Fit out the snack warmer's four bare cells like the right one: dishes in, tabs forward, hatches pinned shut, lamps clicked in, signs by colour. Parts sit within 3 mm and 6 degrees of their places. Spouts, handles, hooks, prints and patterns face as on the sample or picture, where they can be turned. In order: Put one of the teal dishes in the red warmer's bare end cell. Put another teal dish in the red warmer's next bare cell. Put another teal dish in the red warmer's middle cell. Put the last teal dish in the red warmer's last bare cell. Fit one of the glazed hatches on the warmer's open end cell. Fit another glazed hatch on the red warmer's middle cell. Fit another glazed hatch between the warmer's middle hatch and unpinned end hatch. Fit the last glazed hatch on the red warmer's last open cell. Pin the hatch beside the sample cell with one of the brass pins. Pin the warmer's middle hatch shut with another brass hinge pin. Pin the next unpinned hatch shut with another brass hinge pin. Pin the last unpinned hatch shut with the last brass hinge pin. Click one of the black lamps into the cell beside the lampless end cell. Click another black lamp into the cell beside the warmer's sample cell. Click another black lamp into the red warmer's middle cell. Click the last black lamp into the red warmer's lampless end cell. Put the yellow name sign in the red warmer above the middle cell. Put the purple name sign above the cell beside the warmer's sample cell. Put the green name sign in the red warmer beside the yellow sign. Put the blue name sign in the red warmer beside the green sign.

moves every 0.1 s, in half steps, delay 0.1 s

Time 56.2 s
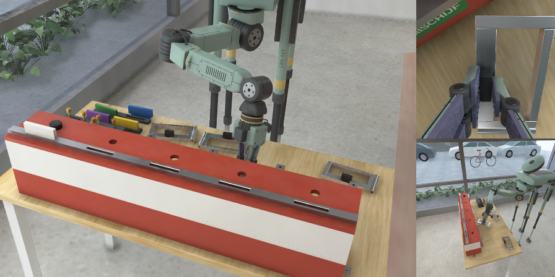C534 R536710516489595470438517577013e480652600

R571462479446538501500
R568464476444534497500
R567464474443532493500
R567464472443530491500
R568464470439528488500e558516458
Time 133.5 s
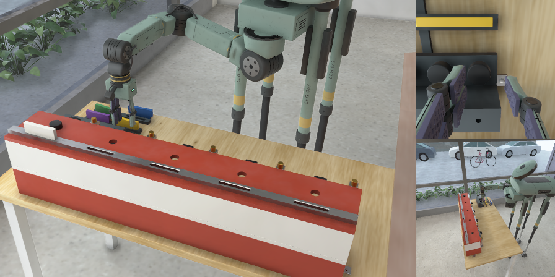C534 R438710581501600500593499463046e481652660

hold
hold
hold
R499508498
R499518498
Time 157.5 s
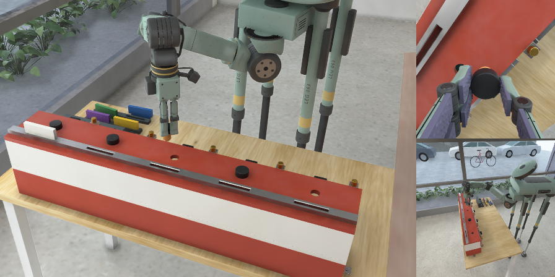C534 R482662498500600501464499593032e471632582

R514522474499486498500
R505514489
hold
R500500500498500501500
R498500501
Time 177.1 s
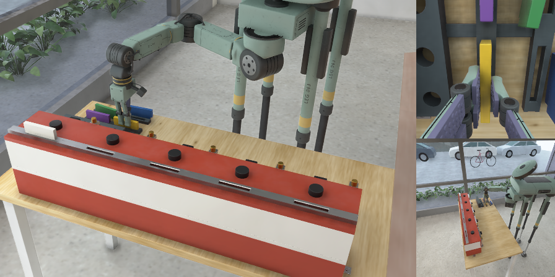C534 R436721600500600500537500593011e490664672

R502472499
R505454489
R510444476
R521434452
R531432431
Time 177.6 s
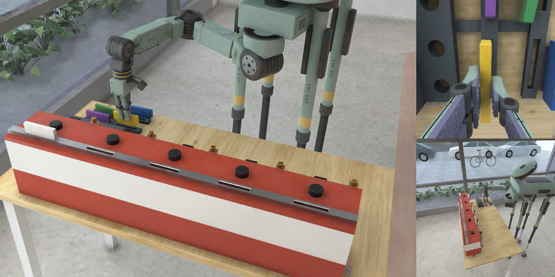C534 R437713598500600500537500593011e489659671

R538428414
R543430406
R544432405
R546430401
R544432400
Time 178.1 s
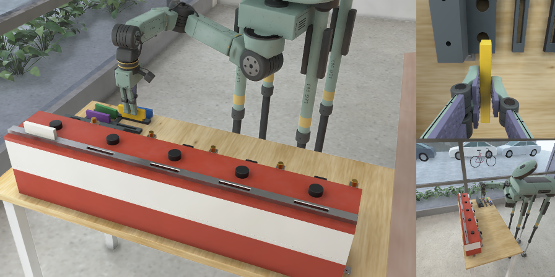C534 R447695576500600500537500593011e480648658

R544432400
R544436400
R544438398
R541440397
R541442393
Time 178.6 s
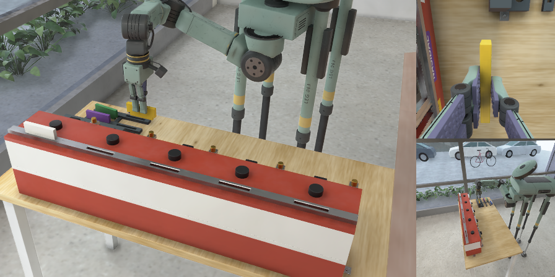C534 R459677550500600500537500593011e472635637

R541446390
R540452388
R539460387
R538468385
R533478381
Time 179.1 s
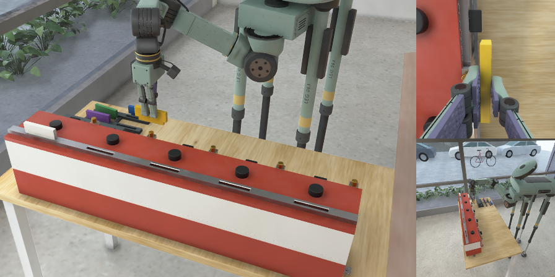C534 R469664520500600501537499593011e471625607

R530486376
R528498377
R526504381
R519512400
R516516419
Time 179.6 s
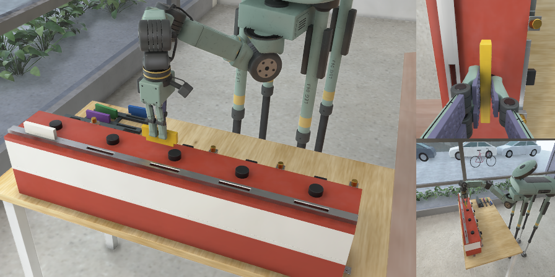C534 R477661489501600501537499593011e477624576

R509520448
R504520473
R499514491
R498506497
hold
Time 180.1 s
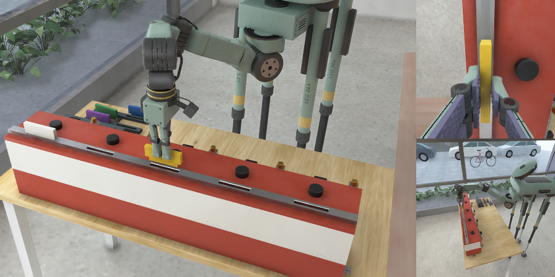C534 R480665477500600500537500593011e481627564

R500500500
hold
R501506502
R503514501497500499500
R502518499
R500518500
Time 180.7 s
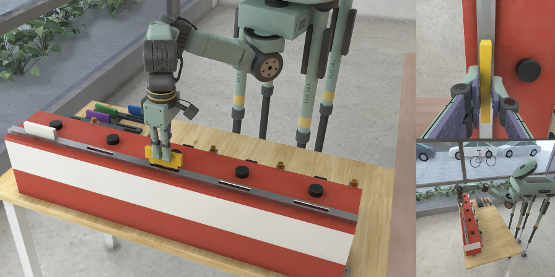C534 R480666477500600499537501593011e480628565

R502518499
R500516500
R500510500
R500504500
hold
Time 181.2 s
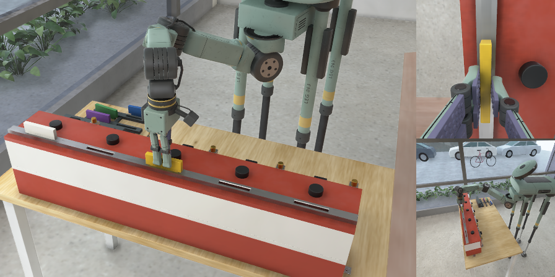C534 R480671477500600499537501593011e479630565

hold
R500500500500500500510
R500500500500500500509
hold
hold
R500494500500500500514
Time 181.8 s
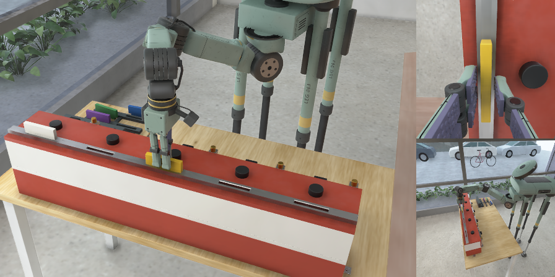C534 R480671477500600499537501593020e479630565

R500482500
R499468503
R497460509
R485464527
R469478555
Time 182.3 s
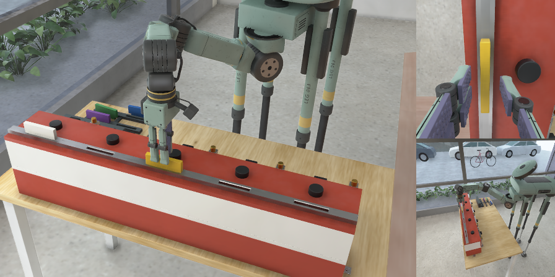C534 R480665477500600499536501593034e480627565

R456494581
R446506599
R440516611e466500610
R439524614
R439530614
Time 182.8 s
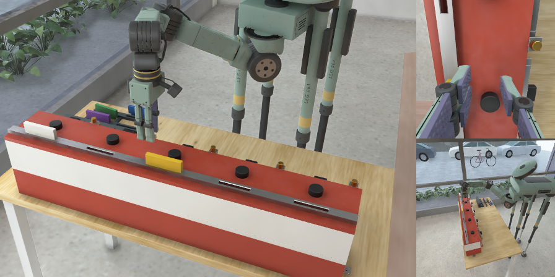C534 R469664498500600498537502593034e473626587

R440534611
R438538612
R441538610503498501500
R441542610
R441546610
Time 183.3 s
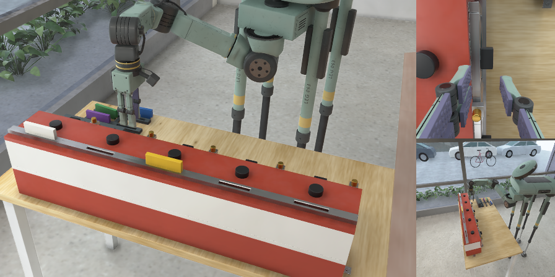C534 R453673528500600499536501593034e469631615

R442546607
R442548607
R444548606
R444550606
R443552609
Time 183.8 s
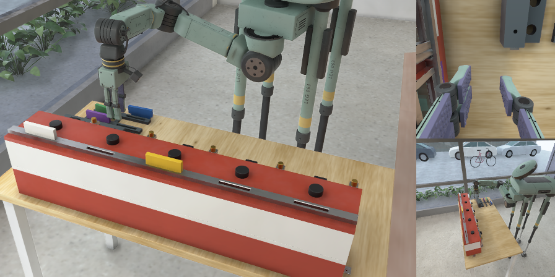C534 R438685556500600499536501593034e471640639

R445550605
R442552607
R442552607
R444550603
R444552606
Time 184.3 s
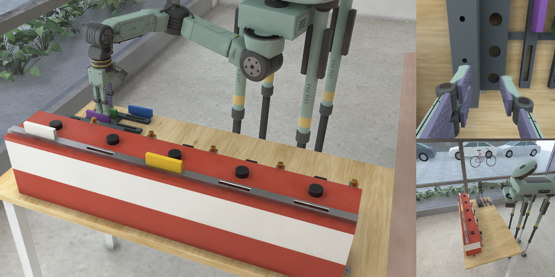C534 R423698584500600499536501593034e478650655

R446548599
R455542584
R466530564
R477522545
R487510521
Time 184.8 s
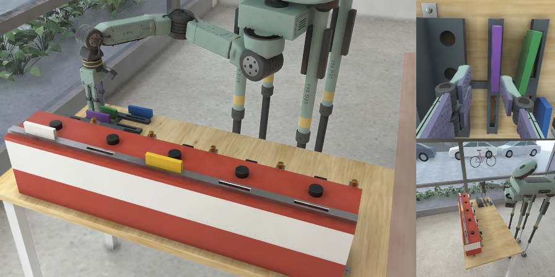C534 R411710607500600499536501593034e482657663

R496504508
hold
hold
hold
R500508500
